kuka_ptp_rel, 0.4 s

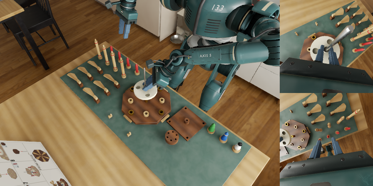R joints 142 60 -124 131 -79 80 -106, 378 -242 234, 28 -4 -96, -18 -98 -1, 34. L joints 119 26 -126 114 71 -32 57, 479 9 144, 43 -44 -79, -71 -71 1, 17. Torso joints 399. Base. Camera 864 421 833, -39 -46 -79, -72 69 -5

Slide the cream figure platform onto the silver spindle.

R: PTP_REL {A1 -9.38, A2 8.70, A3 0.76, A4 -14.19, A5 1.02, A6 8.20, A7 4.67}
L: PTP_REL {A1 -7.29, A2 -0.13, A3 -0.22, A4 -1.05, A5 -11.16, A6 -0.34, A7 5.89}
L: GRIP(0.4)
